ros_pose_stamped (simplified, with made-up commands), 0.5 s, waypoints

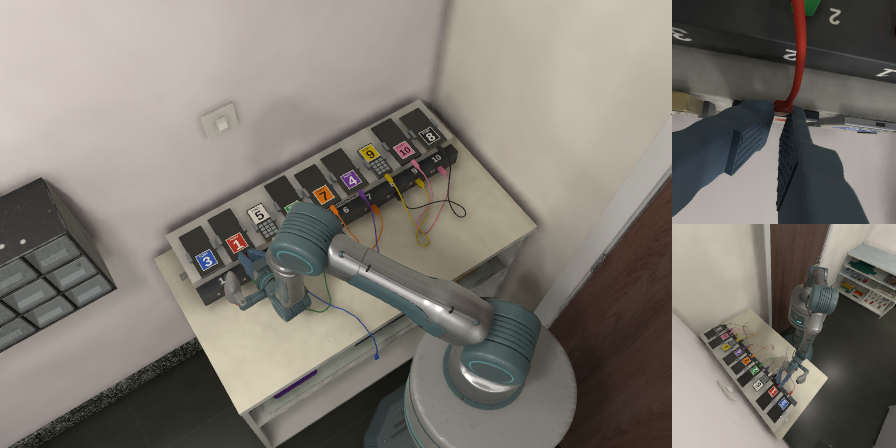R 635 276 915, 88 9 -47, -3 99 14, 10. Base. Camera -121 428 2403, 42 -24 -88, -55 -84 -3
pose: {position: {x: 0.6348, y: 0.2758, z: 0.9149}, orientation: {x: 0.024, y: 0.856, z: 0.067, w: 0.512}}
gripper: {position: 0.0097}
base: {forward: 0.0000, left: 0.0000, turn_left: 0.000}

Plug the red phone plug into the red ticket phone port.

pose: {position: {x: 0.6332, y: 0.2759, z: 0.9184}, orientation: {x: 0.024, y: 0.856, z: 0.067, w: 0.512}}
gripper: {position: 0.0219}
base: {forward: -0.0002, left: 0.0000, turn_left: 0.000}
